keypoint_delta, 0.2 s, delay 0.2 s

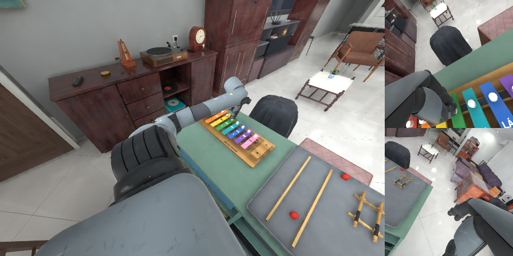R 488 211 -389, 0 100 0, 88 0 47, 96, tips 17 -13 122, 29 106 123, 6 107 125, -18 107 121. L 247 508 588, -13 98 -18, -63 -22 -74, 0, tips 16 -41 123, 24 -49 124, 6 -47 122, -13 -41 62. Base. Head 62 46. Camera 577, 0 72 70, 100 0 0

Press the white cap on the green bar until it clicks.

R501501501500499500500500500t500500500 L502529502491497491491499490t504476490i499513495m500510496r500499498 B500500500
